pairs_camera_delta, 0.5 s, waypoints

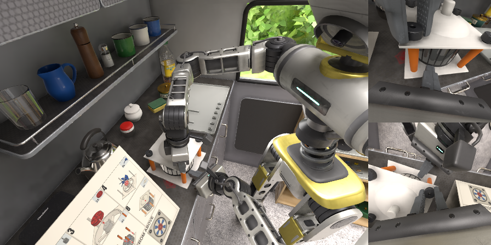R -7 143 631, 7 75 66, 8 66 -75, 23. L 30 192 705, -57 1 82, 71 -50 50, 0. Base. Camera 1491, -8 -75 -66

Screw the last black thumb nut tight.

R: position x=-1 y=+0 z=+0 rotation rx=+4.3 ry=+41.6 rz=+36.9 grip=-23 | L: position x=+2 y=+10 z=+5 rotation rx=-1.3 ry=+1.0 rz=-1.9 grip=+1 | base forward=+0 left=+0 turn_left=+0.0
